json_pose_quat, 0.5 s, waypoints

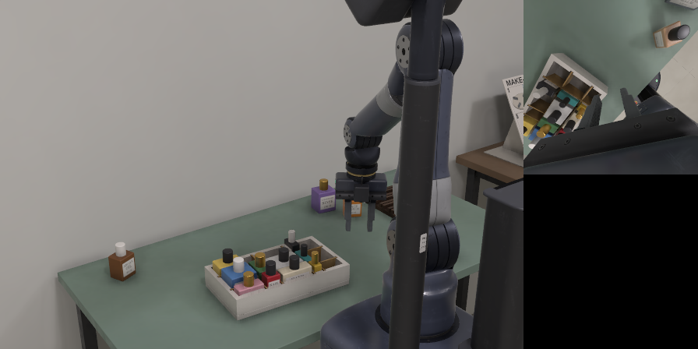R 321 -67 140, 0 1 -100, -61 -79 -1, 37. Base. Camera -799 908 899, 77 -49 -39, -55 -84 -2
{"arm": {"position": [0.321, -0.067, 0.140], "rotation": [0.004, -0.946, 0.325, 0.004], "gripper": 0.037}, "base": [0.000, 0.000, 0.000]}

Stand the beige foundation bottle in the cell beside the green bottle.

{"arm": {"position": [0.274, -0.229, 0.107], "rotation": [0.001, -0.962, 0.272, 0.003]}}
